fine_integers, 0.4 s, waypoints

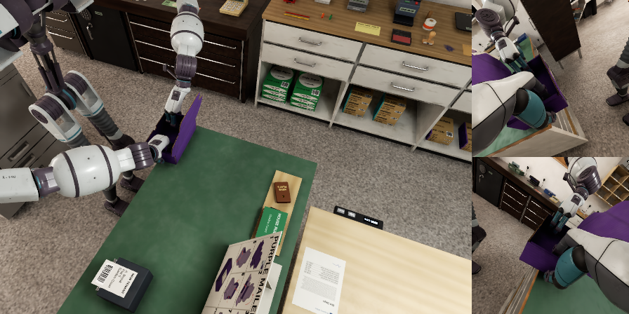R 498 -110 863, -1 14 -99, -3 99 14, 7, tips 21 42 153, 30 69 155, 6 70 155. L 454 100 865, -2 6 -100, -5 100 6, 10, tips 22 -48 152, 30 -78 154, 6 -78 153. Base. Camera 1019 -703 1879, -19 56 -81, 93 36 3
49843,-11034,86332,559,-31214,-2232,728,2092,4214,15271,3001,6922,15524,557,7042,15509,45356,9952,86504,718,-31237,-907,977,2230,-4795,15209,2979,-7847,15370,627,-7778,15350,0,0,0

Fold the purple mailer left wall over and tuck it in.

49780,-10757,89483,612,-31275,-240,1640,2165,3626,15208,3000,7748,15506,556,7846,15505,45337,9823,86507,717,-31246,-889,610,2205,-5077,15119,2977,-7913,15348,625,-7836,15356,14,-18,-3
